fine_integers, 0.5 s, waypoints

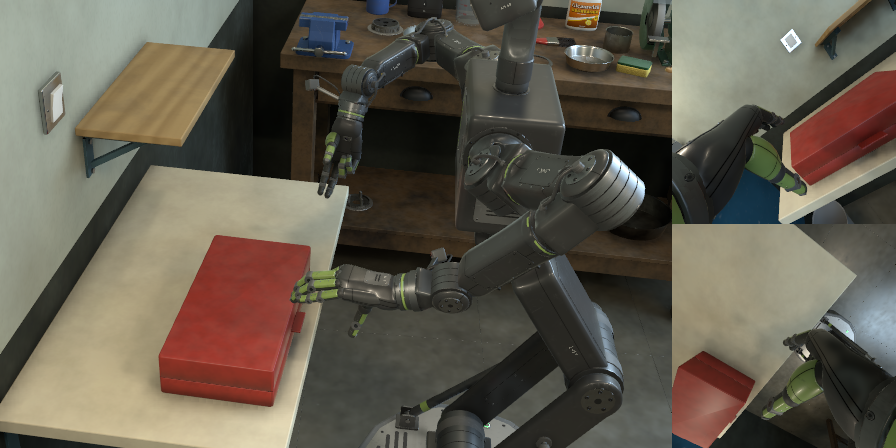R 370 -138 972, 17 90 -41, 5 -42 -90, 96, tips 15 -12 123, 24 105 124, 7 106 126, -10 40 66, -21 39 60. L 309 396 1018, 58 -6 -81, -80 9 -59, 96, tips 15 12 123, 21 -101 126, 4 -106 125, -13 -106 122, -28 -103 103. Base. Camera 210 1626 1965, 6 -84 -53, -99 -10 5
37045,-13812,97188,-19991,614,-1992,9600,1474,-1181,12312,2390,10544,12442,678,10581,12552,-1019,3995,6626,-2105,3917,5982,30933,39608,101809,-17667,19715,-6343,9600,1490,1190,12310,2081,-10123,12562,361,-10597,12534,-1274,-10637,12153,-2791,-10265,10320,0,0,0

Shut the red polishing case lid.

37142,-13875,97148,-19984,618,-1984,9600,1475,-1156,12283,2393,10533,12413,672,10576,12547,-1037,4026,6553,-2071,3920,6001,30969,39566,101809,-17545,19685,-6468,9600,1482,1201,12335,2113,-10407,12511,363,-10618,12531,-1201,-10493,12156,-2796,-10327,10297,0,-19,-3
